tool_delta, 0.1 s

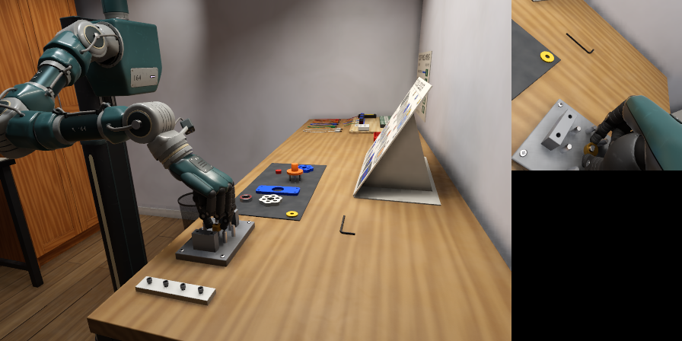R -91 275 567, -1 100 1, 96 1 -29, 5, tips 15 32 125, 16 61 125, 6 44 67, -10 42 60, -21 41 54. Base. Camera 318, -2 30 96, 100 6 0

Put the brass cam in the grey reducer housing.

R500500506500500500495t501505499i501495499m500500499r500500500l500500499 B500500500
